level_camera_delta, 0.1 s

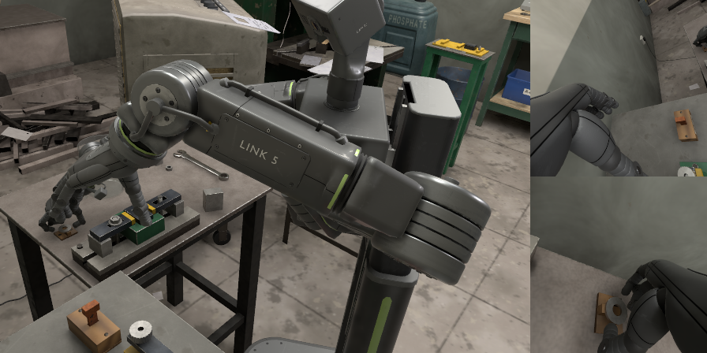R -435 761 923, 0 100 0, -91 0 -42, 25, tips 13 13 91, 13 66 91, 5 37 63, -9 33 55, -18 32 50. L -170 367 485, 0 100 0, 99 0 -17, 81, tips 13 10 103, 18 -89 104, 3 -90 105, -11 -90 102, -24 -88 86. Base. Camera 1548, 4 52 85, 100 -8 0

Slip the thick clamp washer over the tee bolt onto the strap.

R500500500500500500498t501502500i500497500m500500500r500500500l500500500
